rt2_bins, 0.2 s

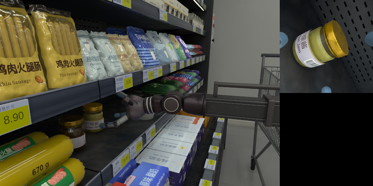R 667 753 83, 62 75 -23, 74 -46 49, 120, tips 0 -68 147, 59 34 147, -59 34 147. Camera -92 919 319, 91 -35 -21, -36 -93 1

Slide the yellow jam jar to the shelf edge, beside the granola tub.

0 144 147 127 127 128 128 40 128 128 128 128 128 128 128 128 128
